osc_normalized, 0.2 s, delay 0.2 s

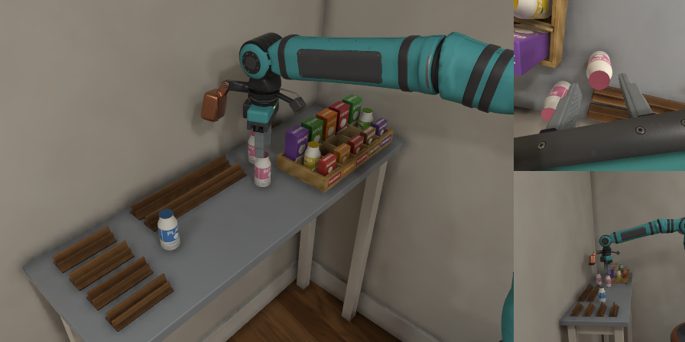R 687 244 111, 0 0 -100, -71 71 0, 50. Camera -95 701 685, 71 -40 -58, -49 -87 0

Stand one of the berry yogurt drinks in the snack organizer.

[0.001, -0.004, -0.061, 0.000, 0.000, 0.000, 0.15]
